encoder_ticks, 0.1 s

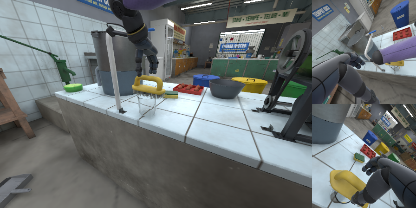R joints 118 4 -111 60 75 -89 106, 708 -111 191, -1 0 -100, 62 -78 0, 64, tips 17 1 106, 26 80 107, 7 80 107. L joints 142 14 -83 88 90 -97 73, 539 21 459, 0 0 -100, -100 0 0, 83, tips 17 11 104, 26 -92 107, 7 -92 107. Torso joints 168. Camera 277 -26 248, 88 -25 -41, -28 -96 0
3388,2096,786,2727,2903,1033,3258,64,17,1,106,26,80,107,7,80,107,3669,2211,1098,3045,3068,949,2882,83,17,11,104,26,-92,107,7,-92,107,168

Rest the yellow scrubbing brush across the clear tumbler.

3420,2113,807,2747,2913,1003,3242,70,17,-3,105,26,83,106,7,83,106,3669,2210,1098,3045,3068,949,2882,83,17,11,104,26,-92,107,7,-92,107,168
